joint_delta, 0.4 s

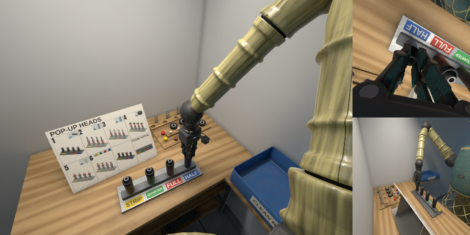R joints 148 28 10 134 -65 -33 39, 527 -256 146, 0 0 -100, -27 96 0, 13. Torso joints 652. Base. Camera 130 -33 712, 72 -30 -63, -38 -93 0

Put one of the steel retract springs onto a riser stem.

R503502501500503497497517 B500500500
